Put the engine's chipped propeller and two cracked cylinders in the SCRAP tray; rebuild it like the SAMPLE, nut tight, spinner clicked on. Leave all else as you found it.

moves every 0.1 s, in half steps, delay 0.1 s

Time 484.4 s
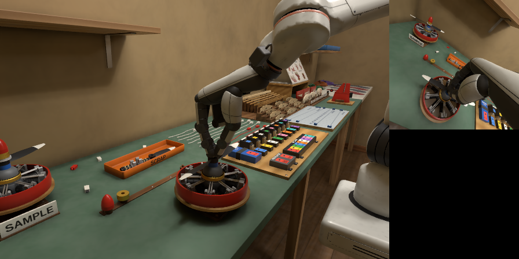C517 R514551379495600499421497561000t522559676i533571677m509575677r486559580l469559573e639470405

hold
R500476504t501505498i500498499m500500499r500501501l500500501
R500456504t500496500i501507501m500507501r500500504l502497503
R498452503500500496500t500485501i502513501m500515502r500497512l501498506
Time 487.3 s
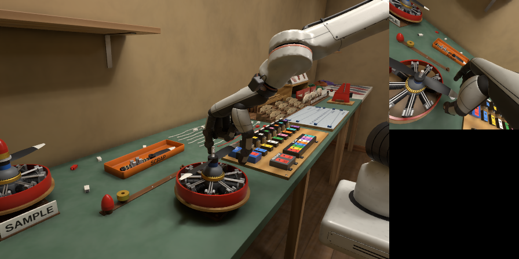C517 R525567407500600499425501566049t521520676i521619678m508561606r486557594l470556585e650471407

R521540552503504499500i501488482
R515528536t500503492i502490482
R507514519502502501500t501505493i501497491
R505504508i501497496
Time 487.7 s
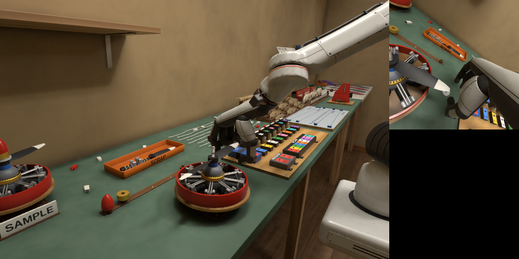C517 R529576418500600499426501568031t522529660i523602660m508561606r486557594l470556585e651471405

hold
Rt501501499
Rt500501500
hold
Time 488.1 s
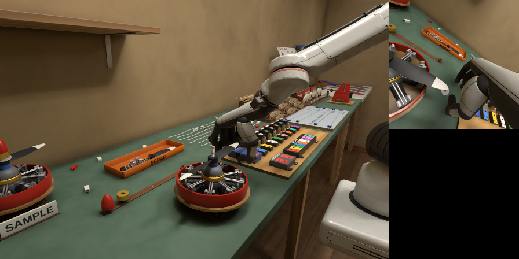C517 R530577419500600500427500568025t523534655i524599656m508561605r486557594l470556585e652471405

hold
hold
R493522493
R487544487
R489550491
